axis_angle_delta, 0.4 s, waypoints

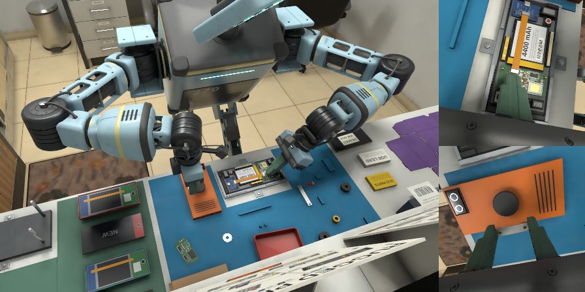R 433 -185 59, 0 0 -100, 100 3 0, 42. L 438 62 32, 1 -58 -81, -100 -3 0, 0. Base. Camera 882 -269 770, -60 22 -77, 30 95 4

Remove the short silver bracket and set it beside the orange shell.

right position: -0.2 -4.0 -4.0; rotation: -0.74 0.67 -0.07 0.3; gripper: 3.2
left position: -0.1 -0.4 -1.0; rotation: 0.49 0.86 -0.11 0.5
base: 0.0 0.0 0.0
